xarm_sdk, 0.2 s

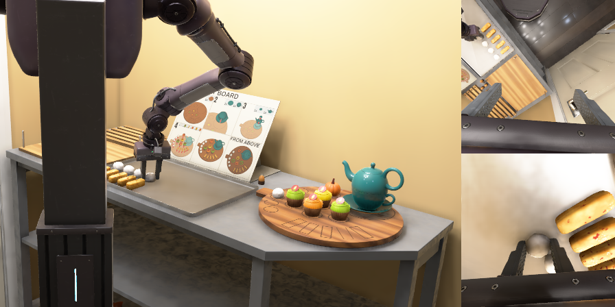R 458 -187 23, 24 5 -97, -21 98 0, 36. L 513 190 591, 0 0 -100, 0 100 0, 110. Base. Camera -1384 -116 665, 94 -17 -29, -16 -99 5
right.set_servo_cartesian([458.1, -187.1, 23.5, -179.7, 14.1, -167.8])
right.set_gripper_position(279)
left.set_servo_cartesian([512.6, 189.7, 591.2, 180.0, -0.1, 180.0])
left.set_gripper_position(850)
base.move(0.0, 0.0, 0.0)

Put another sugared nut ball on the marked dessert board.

right.set_servo_cartesian([454.5, -193.7, 46.5, -179.8, 14.0, -167.9])
right.set_gripper_position(234)
left.set_servo_cartesian([513.0, 189.6, 591.3, 180.0, 0.0, 180.0])
base.move(0.0, 0.2, 0.0)
